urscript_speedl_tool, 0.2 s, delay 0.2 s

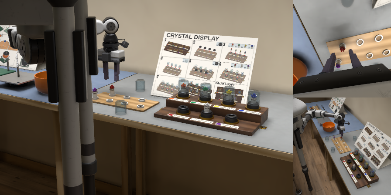R -149 465 1800, 0 100 1, 87 0 -50, 42. Base. Camera 1355, 0 29 96, 100 0 0

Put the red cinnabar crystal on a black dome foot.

speedl(in_tool([0.000, 0.000, 0.000, 0.00, 0.00, 0.00]), a=5)
rq_move(158)
set_base([0.000, 0.000, 0.00])
